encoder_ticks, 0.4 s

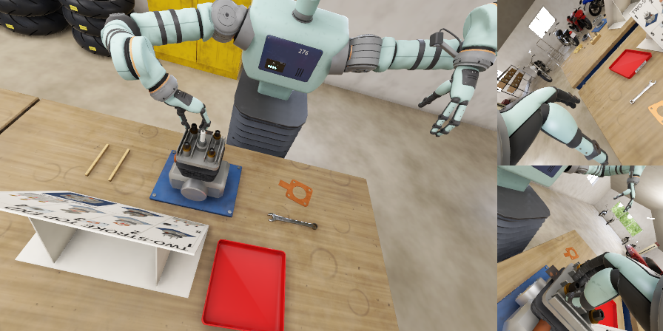R joints 55 72 -27 104 -91 97 100, 451 -225 227, -1 10 -100, -6 99 10, 22, tips 13 22 105, 20 56 106, 5 57 106. L joints 137 112 -89 127 -111 101 -167, 391 329 397, 0 0 -100, -100 0 0, 81, tips 13 10 103, 18 -89 104, 3 -90 105. Torso joints 210. Base. Camera 868 -106 665, -60 8 -79, -14 97 20
2679,2867,1736,3235,1017,3150,3182,22,13,22,105,20,56,106,5,57,106,3605,3324,1031,3491,784,3192,147,81,13,10,103,18,-89,104,3,-90,105,210,0,0,2048

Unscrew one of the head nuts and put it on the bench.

2433,2911,1952,3457,842,2851,3795,22,13,22,105,20,56,106,5,57,105,3601,3321,1028,3490,783,3186,150,81,13,10,103,18,-89,104,3,-90,105,211,0,0,2048
